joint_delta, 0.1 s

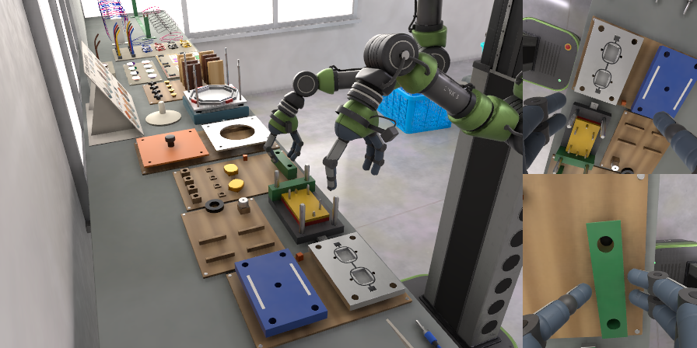R joints 20 -14 101 18 -50 151, 418 -314 45, 0 0 -100, -100 -5 0, 36, tips 0 -27 145, 12 26 147, -12 26 147. L joints -13 -2 127 -17 -88 -157, 467 165 264, 0 0 -100, 97 26 0, 87, tips 0 53 145, 12 -51 147, -12 -51 147. Torso joints 784. Base. Camera 884 830 737, -28 -81 -52, -94 34 -3

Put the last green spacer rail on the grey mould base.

R500501486504513494501t500500500i500500500m500500500 L500500500500500500501t500500500i500500500m500499500 B500500500
